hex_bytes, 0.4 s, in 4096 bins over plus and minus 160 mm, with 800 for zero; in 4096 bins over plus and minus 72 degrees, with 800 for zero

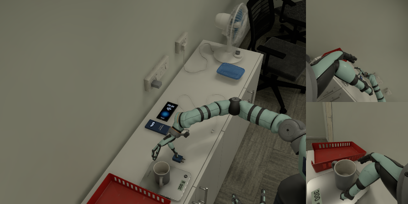R -25 1318 976, 0 82 -57, -99 -7 -11, 81, tips 13 -15 100, 18 93 103, 3 95 103. L 260 1039 602, -8 -6 100, 98 -19 6, 81, tips 13 10 103, 18 -89 104, 3 -89 105. Camera 1453, -4 69 72, 100 6 0

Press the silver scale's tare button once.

8A168582080F6AD6C80007FF83C8147FB7A88298007E380A800800801800800800000800800800800800800800800800
